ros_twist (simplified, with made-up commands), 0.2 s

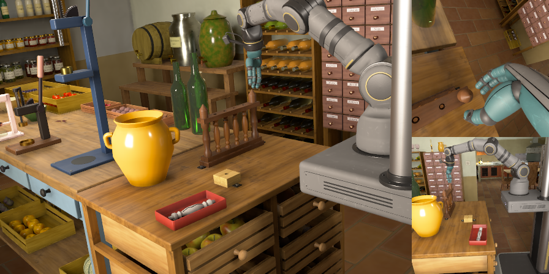R 577 -107 215, -15 35 -92, 39 -84 -38, 39, tips 11 13 104, 18 66 105, 4 65 105. Base. Camera -444 978 506, 73 -62 -30, -66 -74 -10

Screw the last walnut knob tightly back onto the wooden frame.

twist: {linear: {x: -0.076, y: 0.027, z: 0.077}, angular: {x: -0.18, y: -0.28, z: 1.06}}
gripper: {position: 0.039}
thumb: {thumb_x: 0.007, thumb_y: -0.002, thumb_z: -0.001}
index: {index_x: 0.000, index_y: 0.000, index_z: 0.000}
middle: {middle_x: 0.000, middle_y: 0.000, middle_z: 0.000}
cmd_vel: {linear: {x: 0.000, y: 0.000}, angular: {z: 0.00}}
